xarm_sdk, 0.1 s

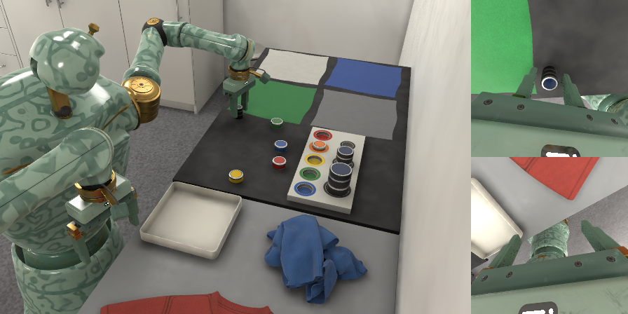R 451 -112 913, 0 0 -100, 0 -100 0, 110. L 270 553 809, 0 0 -100, 0 -100 0, 45. Base. Camera 994 -426 1553, -48 63 -61, 80 60 0
right.set_servo_cartesian([451.2, -111.7, 913.1, 180.0, 0.1, 0.0])
right.set_gripper_position(850)
left.set_servo_cartesian([270.0, 552.5, 809.0, 179.9, 0.2, 0.0])
left.set_gripper_position(345)
base.move(0.0, 0.0, 0.0)

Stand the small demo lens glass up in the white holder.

right.set_servo_cartesian([451.4, -111.6, 913.0, 180.0, 0.0, 0.0])
left.set_servo_cartesian([269.5, 552.1, 809.7, 179.9, 0.3, 0.0])
left.set_gripper_position(322)
base.move(0.2, 0.2, 0.0)
